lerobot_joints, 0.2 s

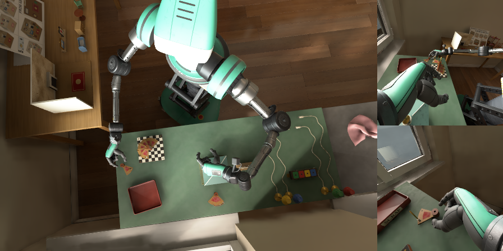R joints 58 22 -66 66 27 -25 94, 689 -8 780, 25 72 -65, 95 -32 0, 25, tips 15 18 124, 15 74 126, 6 43 75, -10 40 66, -21 39 59. L joints -11 71 36 104 131 -90 -6, 360 333 1037, -43 -60 -67, -82 58 0, 28, tips 15 -17 124, 15 -77 125, 6 -44 74, -10 -40 66, -21 -39 59. Torso joints 223. Base. Camera 447 308 2022, -14 -12 -98, -62 78 0
{"right_j1.pos": 58.2, "right_j2.pos": 22.2, "right_j3.pos": -65.9, "right_j4.pos": 66.1, "right_j5.pos": 27.3, "right_j6.pos": -24.8, "right_j7.pos": 93.7, "right_grip.pos": 26, "right_thumb_x.pos": 14.9, "right_thumb_y.pos": 18.0, "right_thumb_z.pos": 124.4, "right_index_x.pos": 14.8, "right_index_y.pos": 73.5, "right_index_z.pos": 125.9, "right_middle_x.pos": 6.4, "right_middle_y.pos": 43.1, "right_middle_z.pos": 74.5, "right_ring_x.pos": -9.7, "right_ring_y.pos": 40.3, "right_ring_z.pos": 66.1, "right_little_x.pos": -21.0, "right_little_y.pos": 38.7, "right_little_z.pos": 59.4, "left_j1.pos": -11.0, "left_j2.pos": 71.3, "left_j3.pos": 36.3, "left_j4.pos": 103.7, "left_j5.pos": 131.1, "left_j6.pos": -89.8, "left_j7.pos": -6.1, "left_grip.pos": 29, "left_thumb_x.pos": 14.7, "left_thumb_y.pos": -17.1, "left_thumb_z.pos": 124.4, "left_index_x.pos": 15.3, "left_index_y.pos": -76.7, "left_index_z.pos": 125.2, "left_middle_x.pos": 6.5, "left_middle_y.pos": -43.6, "left_middle_z.pos": 74.3, "left_ring_x.pos": -9.6, "left_ring_y.pos": -40.1, "left_ring_z.pos": 65.9, "left_little_x.pos": -21.0, "left_little_y.pos": -39.2, "left_little_z.pos": 59.2, "t1.pos": 222.7, "forward.pos": 0.0, "left.pos": 0.0, "turn_left.pos": 0.0}

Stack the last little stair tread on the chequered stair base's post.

{"right_j1.pos": 58.2, "right_j2.pos": 19.7, "right_j3.pos": -65.7, "right_j4.pos": 62.9, "right_j5.pos": 26.2, "right_j6.pos": -23.9, "right_j7.pos": 93.7, "right_grip.pos": 20, "right_thumb_x.pos": 14.9, "right_thumb_y.pos": 22.0, "right_thumb_z.pos": 124.4, "right_index_x.pos": 14.8, "right_index_y.pos": 66.5, "right_index_z.pos": 124.9, "right_middle_x.pos": 6.3, "right_middle_y.pos": 43.2, "right_middle_z.pos": 74.6, "right_ring_x.pos": -9.7, "right_ring_y.pos": 40.4, "right_ring_z.pos": 65.5, "right_little_x.pos": -20.7, "right_little_y.pos": 38.6, "right_little_z.pos": 59.3, "left_j1.pos": -11.0, "left_j2.pos": 71.3, "left_j3.pos": 36.3, "left_j4.pos": 103.7, "left_j5.pos": 131.1, "left_j6.pos": -89.8, "left_j7.pos": -6.1, "left_grip.pos": 29, "left_thumb_x.pos": 15.0, "left_thumb_y.pos": -17.7, "left_thumb_z.pos": 124.4, "left_index_x.pos": 15.4, "left_index_y.pos": -77.5, "left_index_z.pos": 125.3, "left_middle_x.pos": 6.5, "left_middle_y.pos": -43.7, "left_middle_z.pos": 73.7, "left_ring_x.pos": -9.7, "left_ring_y.pos": -40.1, "left_ring_z.pos": 65.4, "left_little_x.pos": -20.8, "left_little_y.pos": -39.2, "left_little_z.pos": 59.2, "t1.pos": 222.7, "forward.pos": 0.0, "left.pos": -0.1, "turn_left.pos": 0.0}
